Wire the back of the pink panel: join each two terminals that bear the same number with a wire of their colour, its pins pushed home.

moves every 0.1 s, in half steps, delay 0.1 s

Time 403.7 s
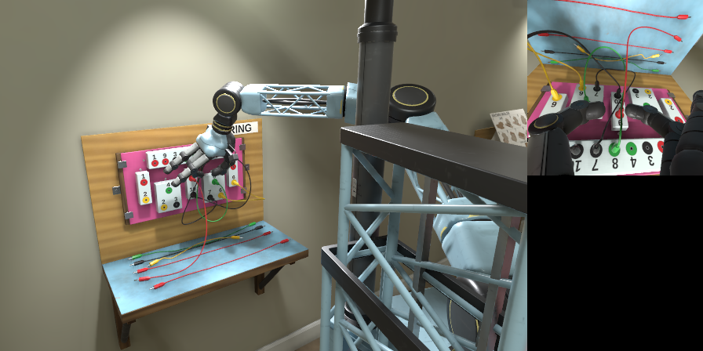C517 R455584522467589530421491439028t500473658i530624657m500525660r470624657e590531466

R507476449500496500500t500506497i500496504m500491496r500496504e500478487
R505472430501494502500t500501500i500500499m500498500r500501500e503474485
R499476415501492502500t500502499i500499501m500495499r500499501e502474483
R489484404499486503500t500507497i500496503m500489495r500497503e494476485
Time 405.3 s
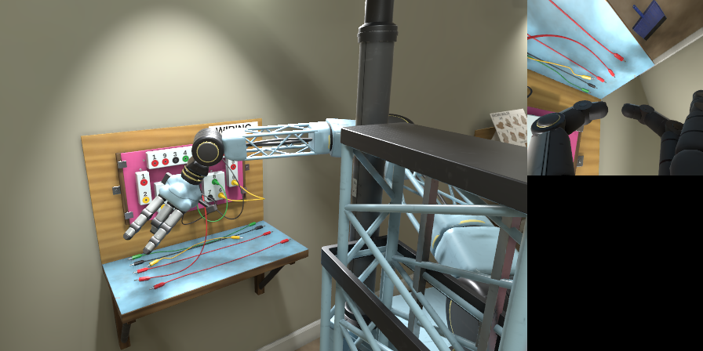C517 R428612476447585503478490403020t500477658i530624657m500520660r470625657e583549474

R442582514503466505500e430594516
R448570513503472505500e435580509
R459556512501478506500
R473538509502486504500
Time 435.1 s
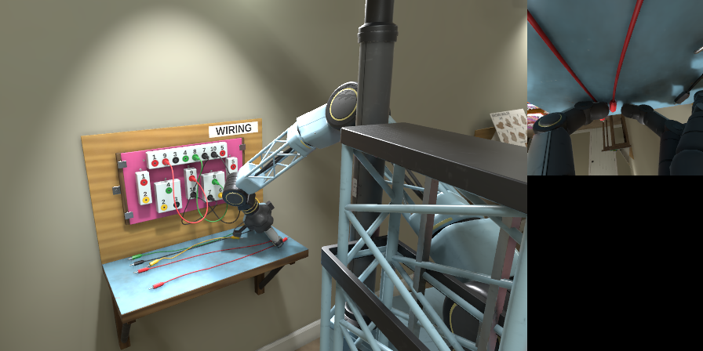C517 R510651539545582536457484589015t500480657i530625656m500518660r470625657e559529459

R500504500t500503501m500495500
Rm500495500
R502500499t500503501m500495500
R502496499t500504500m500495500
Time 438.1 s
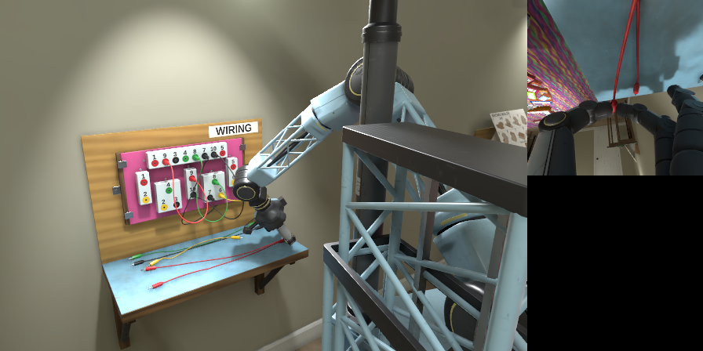C517 R520641525546582535459484590003t500484660i530595676m500511661r470595676e568514450

R455502483500492500500 B500500477
R452502483498492501500 B500500476
R450500482500490500500 B500500477
R452502482500492500500 B500500477
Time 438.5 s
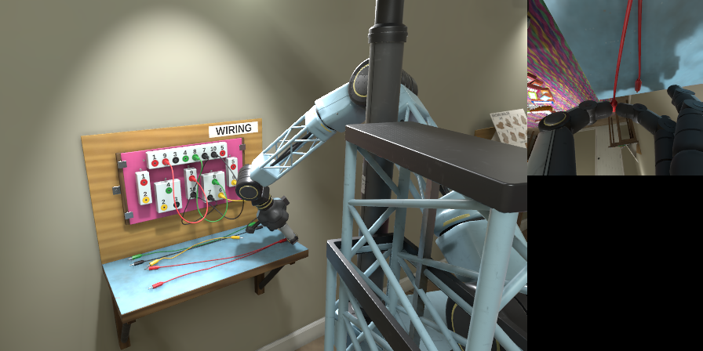C517 R522641526546582534460485590003t500484660i530595676m500511661r470595676e570515450

R449502480500492500500 B500500479
R453500483501492502500 B500500481
R454500482501490502500 B500500484
R458502485500492500500 B500500486
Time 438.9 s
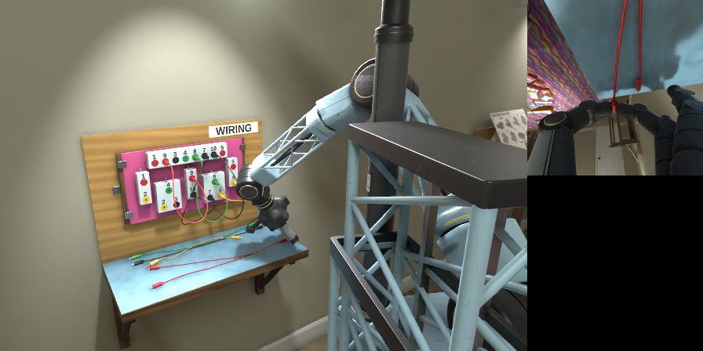C517 R523641526546582535460484590003t500484660i530595676m500511661r470595676e570516450

R463502486500494500500e472514504 B500500489
R468502489500496500500 B500500493
R477500491498496501500
R480502491500496500500
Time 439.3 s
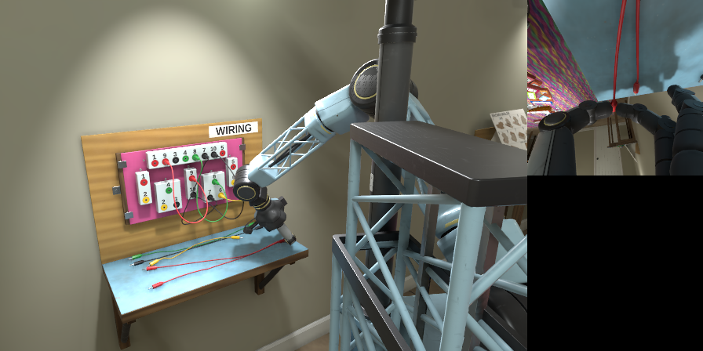C517 R520641525546582535459484590003t500484660i530595676m500511661r470595676e570517450

R485502491500496500500
R491502495
R496500498
hold
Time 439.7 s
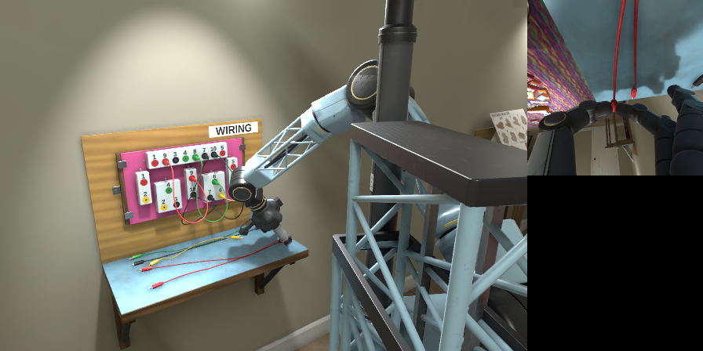C517 R516641523545582536457485589003t500484660i530595676m500511661r470595676e568517450

hold
hold
R502496490500498503500
R502490477501494504500
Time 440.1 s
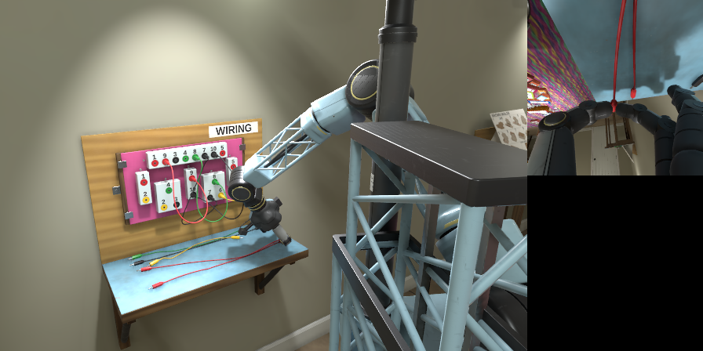C517 R516641523545582536457485589003t500484660i530595676m500511661r470595676e568517450

R501476460502490509500
R498466444503486513500
R494448430505480519500
R492440421506476523500t500518487i500499501m500475483
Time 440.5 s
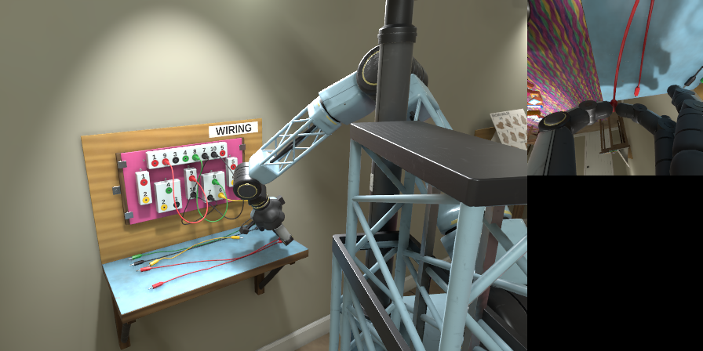C517 R515635515536584541451480585003t500484660i530595676m500511661r470595676e572509444

R487438425505476522500
R483442436502478522500e541442433
R480446447502480522500e550460451
R476446455504478520500e560474469
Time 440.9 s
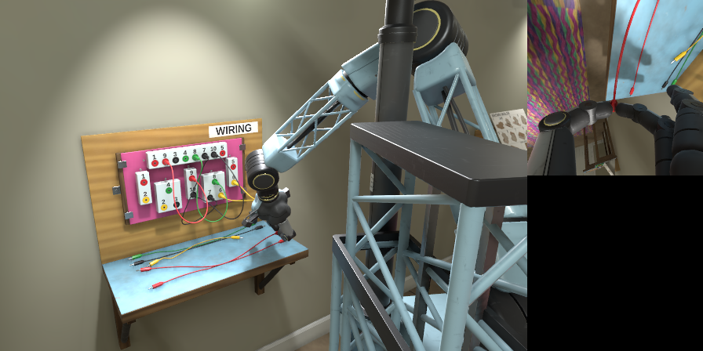C517 R511623500515586549441468574003t500484660i530594676m500511661r470595676e582492427

R474446462504478520500e550476466
R469444469505478522500e544478466
R463444474505476525500e541482468
R458444480505474525500e545490479
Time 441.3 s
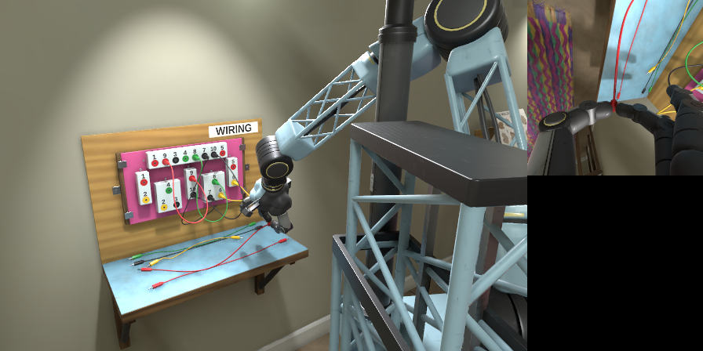C517 R505611493495584553436456563003t500484660i530594676m500511661r470595676e594486417

R454444491506472526500e539492484
R452446501506470529500e534496490
R453454513506470529500e520496489
R457460523506470529500e501494486
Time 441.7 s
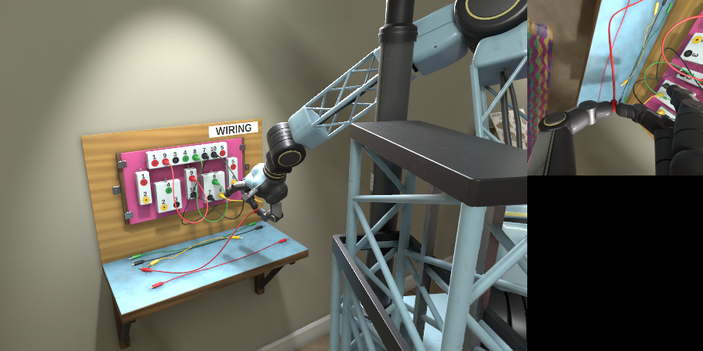C517 R494600491470579553434442548003t500484660i530594676m500511661r470595676e603483411

R460466530506470529500e496498498
R467472535506470529500e497506513
R478482539506474526500e503514529
R484486537505478522500e489512522
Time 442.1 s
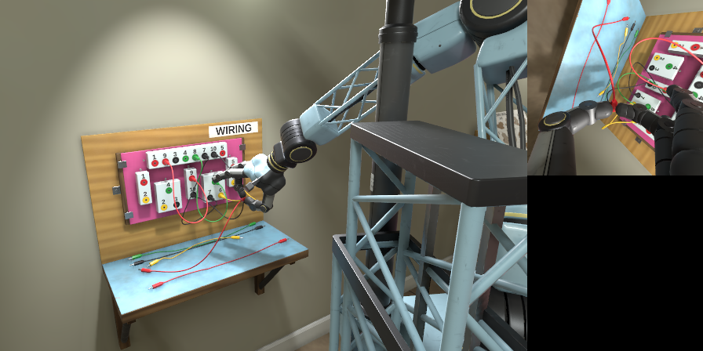C517 R485594497446569548438429532003t500484660i530594676m500511661r470595676e605482409

R488488539505478522500e471506516
R488484549506474526500e484518534
R496486558507470528500
R502488563509470529500
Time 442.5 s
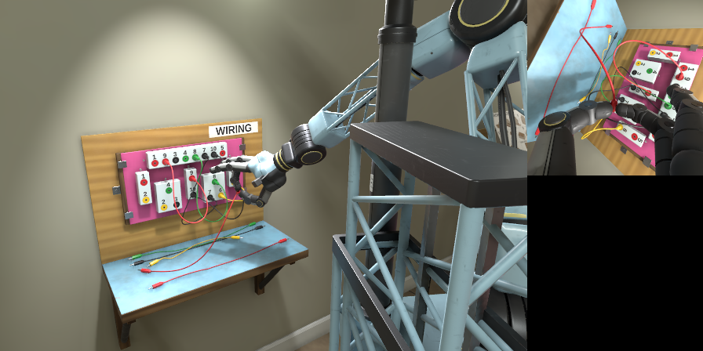C517 R482591504428557539445418519003t500484660i530594676m500511661r470595676e604484413

R507492565507472531500
R509494565506470529500
R516496567506470529500
R522496567509470529500
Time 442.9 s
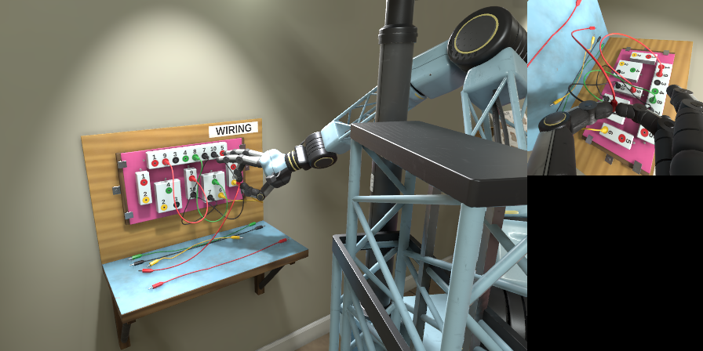C517 R482588517412540525460409505003t500484660i530594676m500511661r470595676e613495429

R525496568507472528500
R522496567506474526500
R515498565505478522500
R508500563505482519500
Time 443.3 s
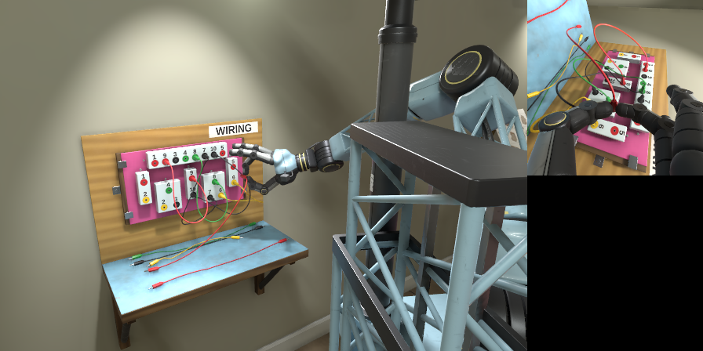C517 R486587530403523508477403494003t500484660i530594676m500511661r470595676e618511445

R499500555503488513500
R491500546502494509500
R488498533501498504500
R491500523
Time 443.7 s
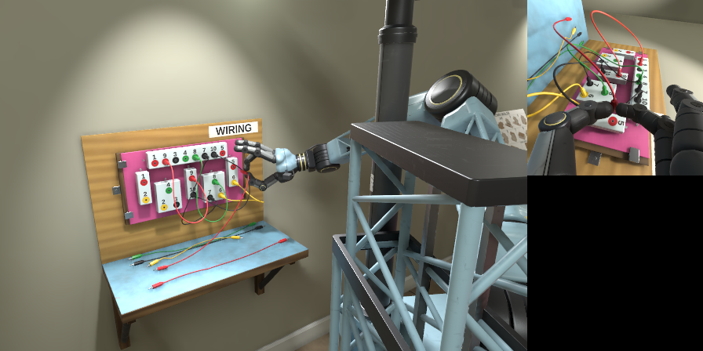C517 R485586540401515501485402490003t500484660i530594676m500511661r470595676e616524455

R495502512t500518488m500473481
hold
hold
R503500500
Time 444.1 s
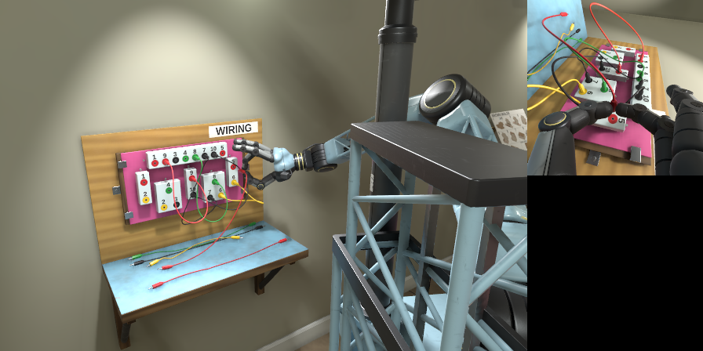C517 R484587543401515501485402490003t500484660i530594676m500511661r470595676e614526457

Re494504505
hold
hold
hold
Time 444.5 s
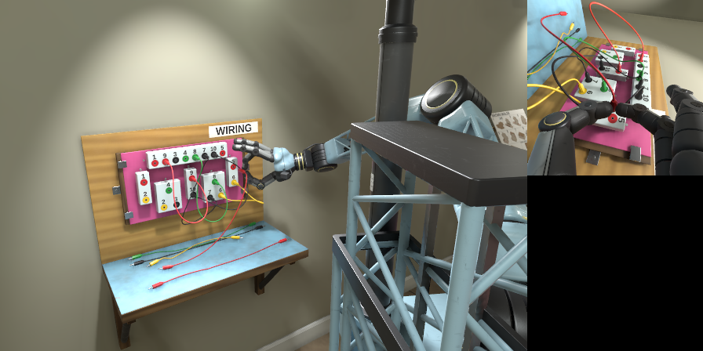C517 R484586543401515501485402490003t500484660i530594676m500510661r470595676e615526457

hold
R496500511
R491500523500502500500
R487502531
R489500530498504501500
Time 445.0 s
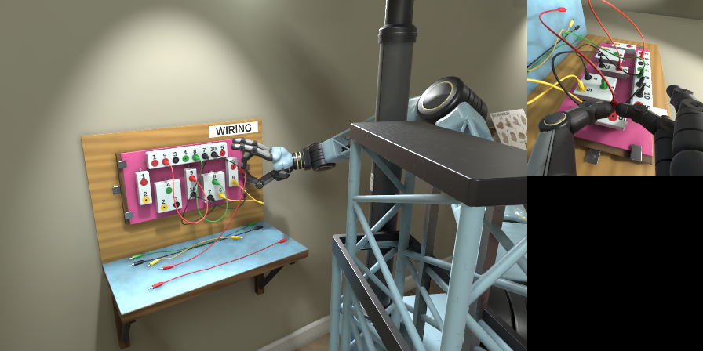C517 R482586546401515502485402490003t500484660i530594676m500510661r470595676e613527458

R488500520
R492500512
R495502504
hold
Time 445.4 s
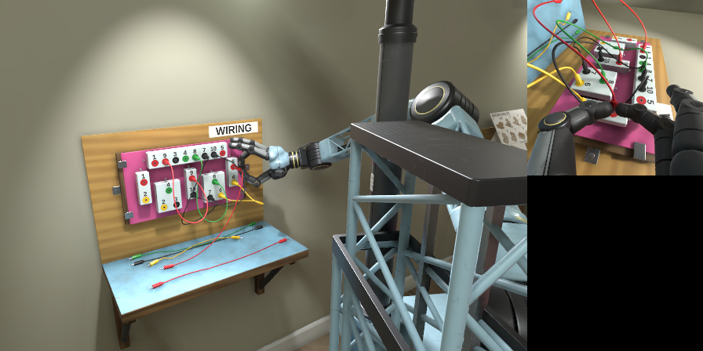C517 R480586550401514503485401491003t500484660i530594676m500510661r470595676e610530460

hold
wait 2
R501500502
R498500504
R497500505
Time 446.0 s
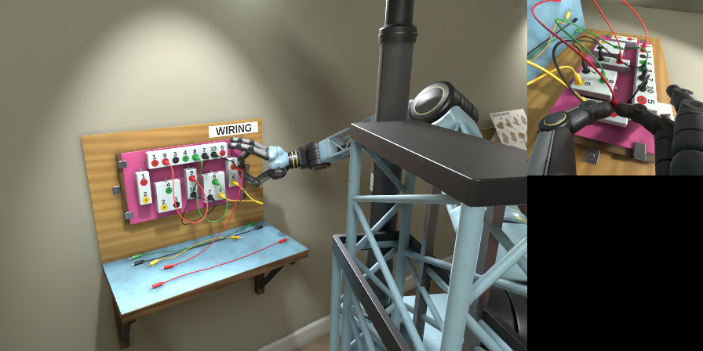C517 R480586550401514503485401491003t500484660i530594676m500510661r470595676e610530460

R495502507
R497502505
R497502505
R498500504
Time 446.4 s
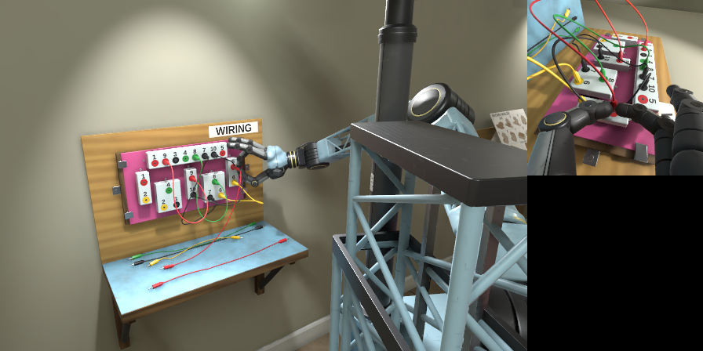C517 R478587551401514503485401491003t500484660i530594676m500510661r470595676e608531461

hold
R498500504
hold
R498500504
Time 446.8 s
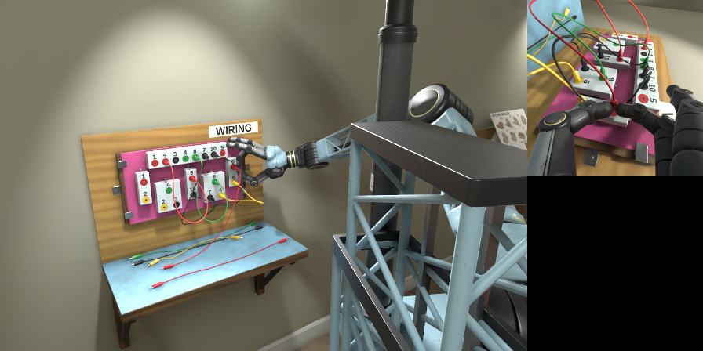C517 R478586552401514503485401491003t500484660i530594676m500510661r470595676e608531461

R500500503
R498500504
R498500504
R498500507
